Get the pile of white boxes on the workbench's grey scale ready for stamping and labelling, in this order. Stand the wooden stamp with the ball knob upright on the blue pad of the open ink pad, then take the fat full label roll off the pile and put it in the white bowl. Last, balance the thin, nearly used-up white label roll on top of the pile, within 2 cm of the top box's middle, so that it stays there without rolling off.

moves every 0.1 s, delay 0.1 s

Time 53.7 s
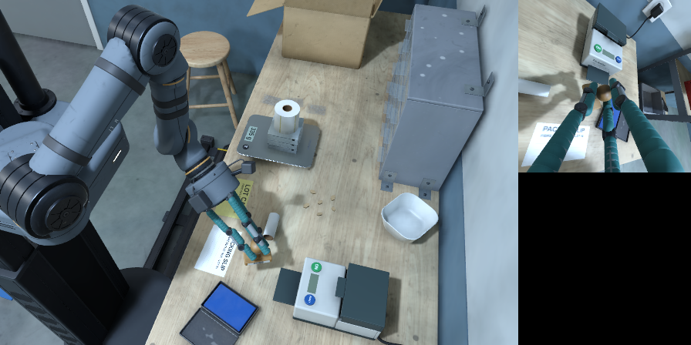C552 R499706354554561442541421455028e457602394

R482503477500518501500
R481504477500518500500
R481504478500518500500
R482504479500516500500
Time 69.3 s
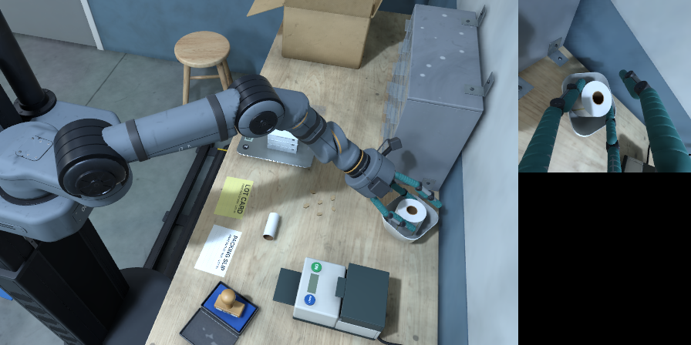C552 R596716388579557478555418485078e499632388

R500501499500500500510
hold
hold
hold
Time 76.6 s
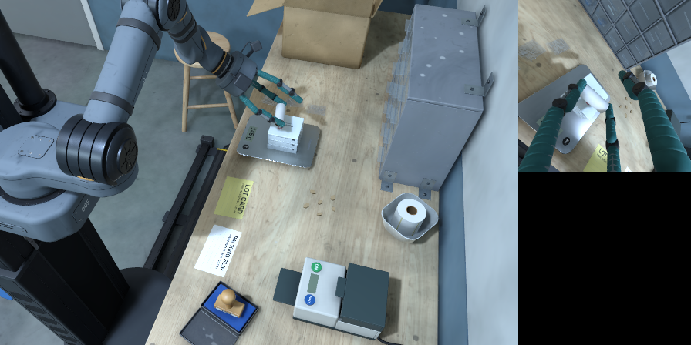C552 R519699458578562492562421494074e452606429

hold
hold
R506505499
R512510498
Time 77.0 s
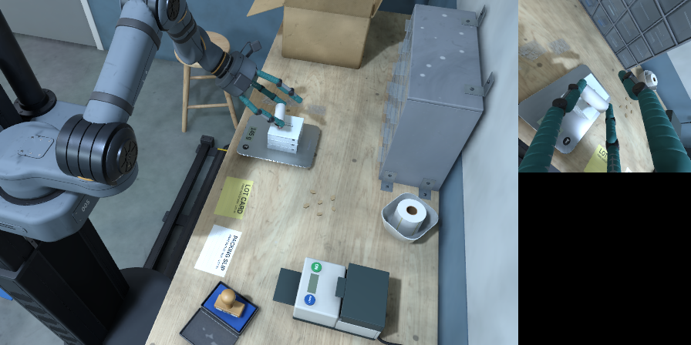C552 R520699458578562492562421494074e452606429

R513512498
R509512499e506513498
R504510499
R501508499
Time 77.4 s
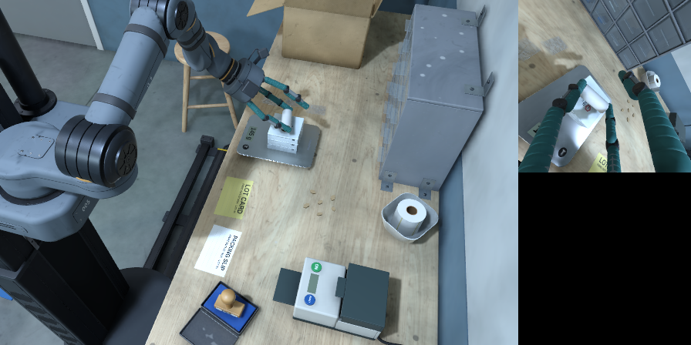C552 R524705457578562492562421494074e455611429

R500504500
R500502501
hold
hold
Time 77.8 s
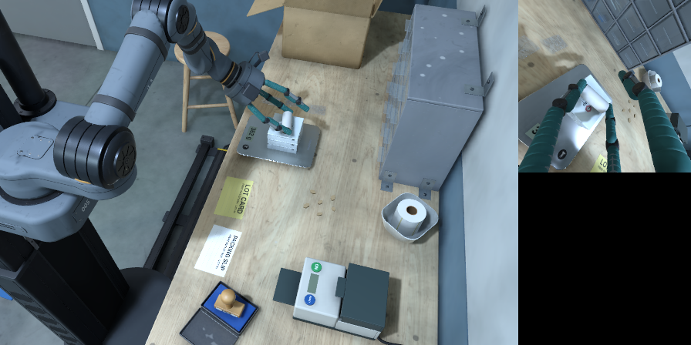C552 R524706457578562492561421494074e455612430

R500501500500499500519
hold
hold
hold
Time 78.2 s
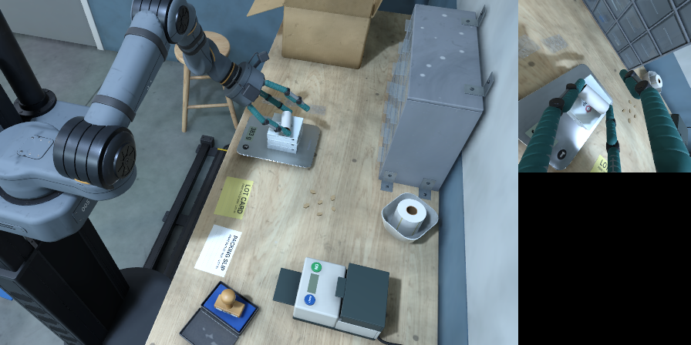C552 R524706457578562493561421495088e455612429

hold
hold
hold
hold
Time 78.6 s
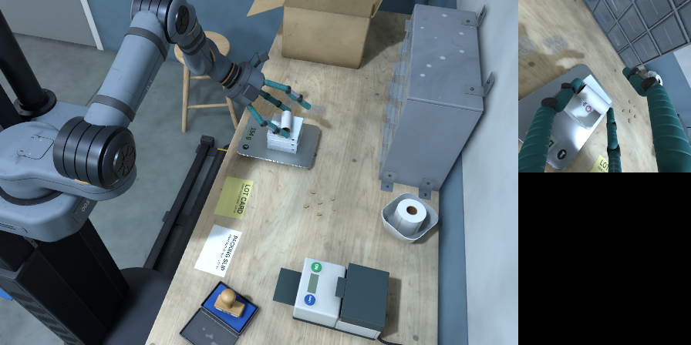C552 R524706457578562493561421495093e455612429

hold
R498493500
R497486500
R494481500
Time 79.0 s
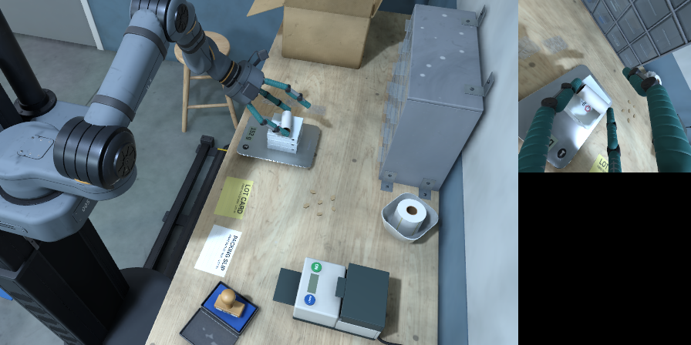C552 R523703457578562493561421495093e454610428

R491478501500501500516
R485476502
R479475502
R473474502
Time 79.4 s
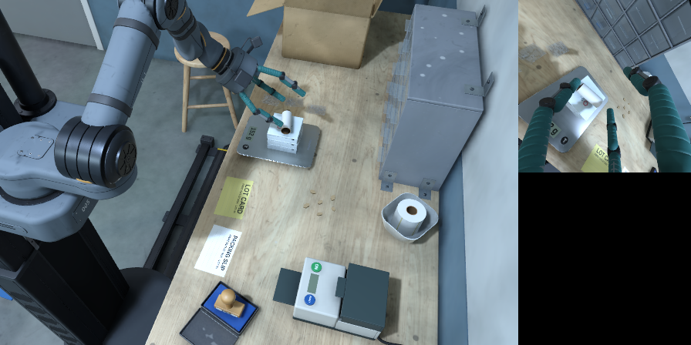C552 R517693458578562493562421494103e450601427

R471474502
R477480502
R485487501
R493494500
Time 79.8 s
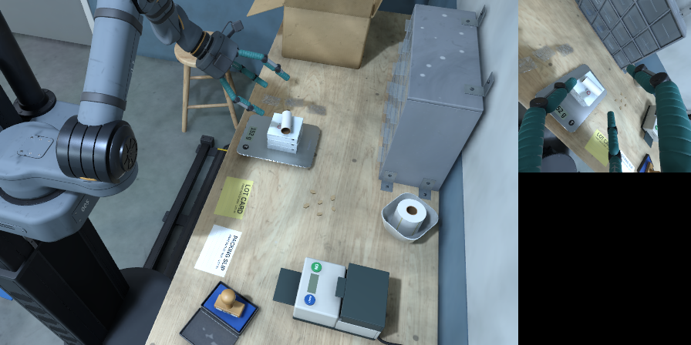C552 R507684459578562493561421494109e443594425

hold
R500501500500500500500
hold
hold
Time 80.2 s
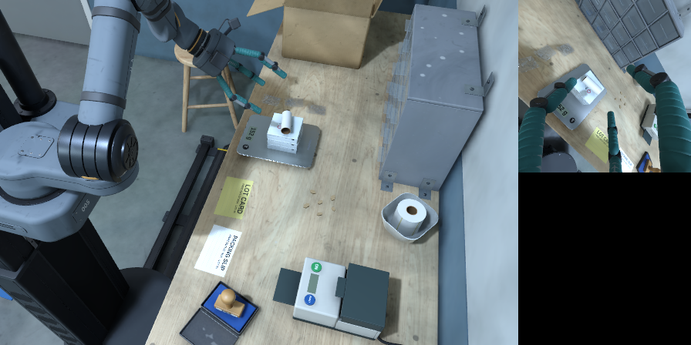C552 R506683459578562493561421494109e443594425

hold
hold
hold
hold
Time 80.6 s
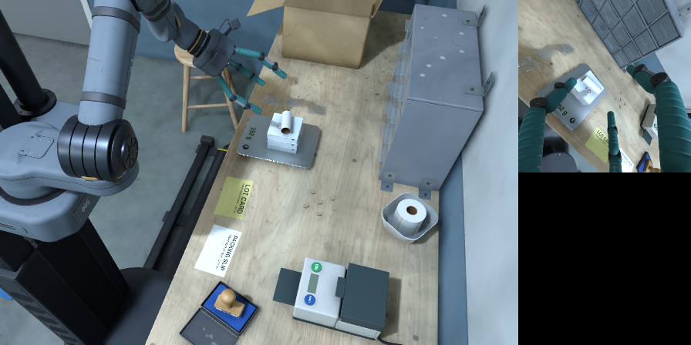C552 R507683459578562493561421494109e443594425

hold
hold
hold
hold
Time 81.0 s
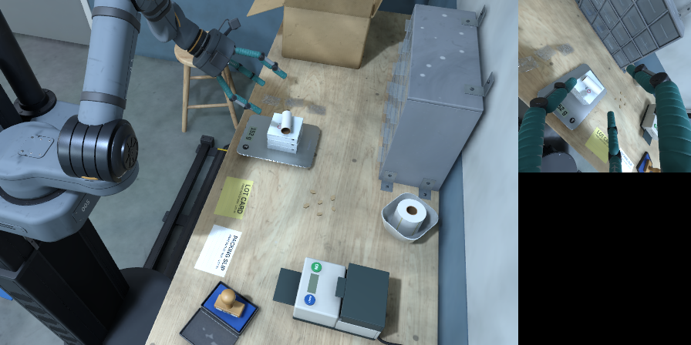C552 R507683459578562493561421494109e443594425

done
